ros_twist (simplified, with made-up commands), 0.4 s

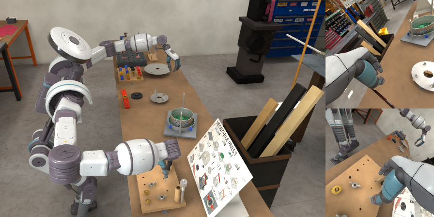R 491 -540 93, 12 0 -99, -2 100 -1, 84, tips 22 6 153, 30 108 155, 6 113 155. L 883 415 193, 0 1 -100, -71 71 0, 16, tips 21 -40 153, 30 -76 155, 6 -76 155. Base. Camera 162 -1484 1107, 27 80 -54, 95 -31 3

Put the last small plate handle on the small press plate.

right_twist: {linear: {x: 0.014, y: 0.231, z: 0.015}, angular: {x: -0.01, y: 0.00, z: -0.07}}
right_gripper: {position: 0.070}
right_thumb: {thumb_x: -0.001, thumb_y: 0.006, thumb_z: 0.002}
right_index: {index_x: 0.000, index_y: -0.005, index_z: 0.000}
right_middle: {middle_x: -0.001, middle_y: -0.004, middle_z: 0.000}
left_twist: {linear: {x: 0.000, y: 0.000, z: 0.000}, angular: {x: 0.00, y: 0.00, z: 0.00}}
left_gripper: {position: 0.016}
left_thumb: {thumb_x: 0.000, thumb_y: 0.000, thumb_z: 0.000}
left_index: {index_x: 0.000, index_y: 0.000, index_z: 0.000}
left_middle: {middle_x: 0.000, middle_y: 0.000, middle_z: 0.000}
cmd_vel: {linear: {x: 0.000, y: 0.000}, angular: {z: 0.000}}
